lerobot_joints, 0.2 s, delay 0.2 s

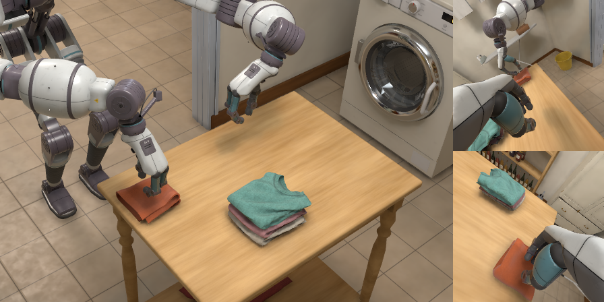R joints 135 34 -98 78 83 -74 44, 905 -160 880, -29 -2 -96, 96 0 -29, 24, tips 21 36 153, 30 80 154, 6 81 154. L joints 115 32 -55 65 101 -92 -58, 886 178 939, 0 0 -100, -1 100 0, 20, tips 21 -38 153, 30 -79 154, 6 -79 154. Torso joints 276. Base. Camera 1979 -774 2073, -58 47 -66, 61 79 3
{"right_j1.pos": 134.7, "right_j2.pos": 34.2, "right_j3.pos": -98.3, "right_j4.pos": 77.7, "right_j5.pos": 82.9, "right_j6.pos": -74.1, "right_j7.pos": 44.3, "right_grip.pos": 20, "right_thumb_x.pos": 21.0, "right_thumb_y.pos": 36.0, "right_thumb_z.pos": 152.7, "right_index_x.pos": 29.6, "right_index_y.pos": 80.5, "right_index_z.pos": 154.4, "right_middle_x.pos": 6.0, "right_middle_y.pos": 80.5, "right_middle_z.pos": 154.3, "left_j1.pos": 114.8, "left_j2.pos": 32.3, "left_j3.pos": -55.4, "left_j4.pos": 64.7, "left_j5.pos": 100.7, "left_j6.pos": -92.3, "left_j7.pos": -57.6, "left_grip.pos": 17, "left_thumb_x.pos": 21.4, "left_thumb_y.pos": -37.7, "left_thumb_z.pos": 153.1, "left_index_x.pos": 29.9, "left_index_y.pos": -78.5, "left_index_z.pos": 154.1, "left_middle_x.pos": 5.9, "left_middle_y.pos": -78.6, "left_middle_z.pos": 154.4, "t1.pos": 276.0, "forward.pos": 0.0, "left.pos": 0.0, "turn_left.pos": 0.0}

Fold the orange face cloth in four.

{"right_j1.pos": 133.2, "right_j2.pos": 32.6, "right_j3.pos": -99.4, "right_j4.pos": 74.5, "right_j5.pos": 85.8, "right_j6.pos": -75.4, "right_j7.pos": 42.3, "right_grip.pos": 20, "right_thumb_x.pos": 20.9, "right_thumb_y.pos": 35.5, "right_thumb_z.pos": 152.7, "right_index_x.pos": 29.6, "right_index_y.pos": 80.9, "right_index_z.pos": 154.7, "right_middle_x.pos": 6.0, "right_middle_y.pos": 80.7, "right_middle_z.pos": 154.2, "left_j1.pos": 114.8, "left_j2.pos": 32.3, "left_j3.pos": -55.3, "left_j4.pos": 64.7, "left_j5.pos": 100.8, "left_j6.pos": -92.3, "left_j7.pos": -57.6, "left_grip.pos": 17, "left_thumb_x.pos": 21.4, "left_thumb_y.pos": -37.6, "left_thumb_z.pos": 153.7, "left_index_x.pos": 29.9, "left_index_y.pos": -78.5, "left_index_z.pos": 154.1, "left_middle_x.pos": 6.0, "left_middle_y.pos": -78.4, "left_middle_z.pos": 154.3, "t1.pos": 275.6, "forward.pos": -0.1, "left.pos": 0.1, "turn_left.pos": 0.0}
